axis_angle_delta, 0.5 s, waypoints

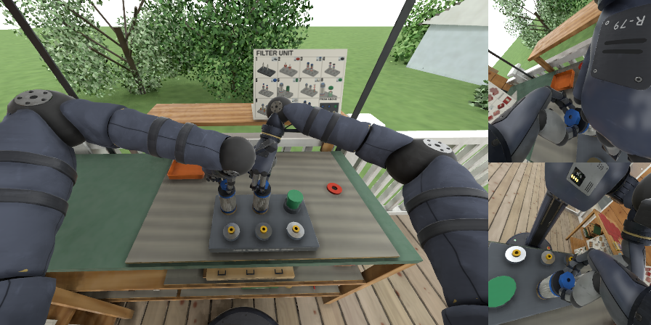R 469 -37 1020, 0 0 -100, -89 45 0, 29, tips 16 23 125, 25 68 125, 5 67 125, -11 44 56, -23 42 51. L 461 78 1019, 0 0 -100, -82 -57 0, 28, tips 13 -25 124, 24 -69 125, 6 -67 125, -11 -43 56, -22 -42 51. Base. Head 3 42. Camera 133 5 1408, 74 4 -67, 5 -100 0

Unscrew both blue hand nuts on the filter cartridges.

right position: 0.1 -0.1 0.0; rotation: -0.01 0.00 -1.00 41.2; gripper: 4.5; thumb: 0.0 -0.6 0.0; index: -0.1 0.9 0.0; middle: 0.1 1.0 0.0; ring: 0.1 -0.3 0.6; little: 0.2 -0.3 0.4
left position: 0.0 0.0 0.0; rotation: 0.00 0.01 -1.00 41.1; gripper: 4.5; thumb: 0.2 1.0 0.0; index: 0.0 -0.7 0.0; middle: 0.0 -0.7 0.0; ring: 0.0 0.2 0.6; little: 0.1 0.2 0.5
base: 0.0 0.0 0.0
